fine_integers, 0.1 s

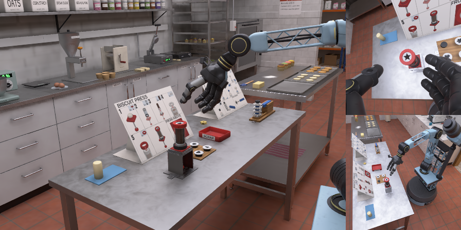R 649 104 315, 60 16 -78, -27 -88 -39, 85, tips 0 -55 176, 30 53 178, 0 53 178, -30 53 178. Base. Camera 124 1245 661, 46 -84 -30, -88 -47 -3
64908,10406,31457,-26576,5606,-8445,8465,0,-5489,17588,3034,5289,17801,0,5306,17796,-3034,5268,17797,0,0,0

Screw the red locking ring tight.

done
